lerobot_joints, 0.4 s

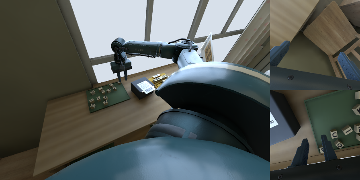R joints 75 66 -77 92 -96 90 -129, 466 -394 889, -1 0 -100, 43 90 0, 29. L joints 105 29 -93 72 102 -98 44, 549 172 1049, 0 0 -100, 0 100 0, 110. Torso joints 362. Base. Head -50 45. Camera 82 -62 1292, 46 -54 -71, -76 -65 0
{"right_j1.pos": 74.6, "right_j2.pos": 66.3, "right_j3.pos": -76.9, "right_j4.pos": 92.4, "right_j5.pos": -95.9, "right_j6.pos": 89.6, "right_j7.pos": -128.8, "right_grip.pos": 26, "left_j1.pos": 105.4, "left_j2.pos": 29.0, "left_j3.pos": -93.1, "left_j4.pos": 72.1, "left_j5.pos": 101.5, "left_j6.pos": -98.3, "left_j7.pos": 43.6, "left_grip.pos": 100, "t1.pos": 361.7, "forward.pos": 0.0, "left.pos": 0.0, "turn_left.pos": 0.0, "pan.pos": -49.6, "tilt.pos": 45.0}

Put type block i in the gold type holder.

{"right_j1.pos": 73.3, "right_j2.pos": 51.4, "right_j3.pos": -79.8, "right_j4.pos": 81.8, "right_j5.pos": -100.0, "right_j6.pos": 85.8, "right_j7.pos": -144.3, "right_grip.pos": 26, "left_j1.pos": 105.4, "left_j2.pos": 29.0, "left_j3.pos": -93.1, "left_j4.pos": 72.2, "left_j5.pos": 101.6, "left_j6.pos": -98.3, "left_j7.pos": 43.7, "left_grip.pos": 100, "t1.pos": 361.8, "forward.pos": -0.2, "left.pos": -0.1, "turn_left.pos": 0.0, "pan.pos": -49.6, "tilt.pos": 45.0}
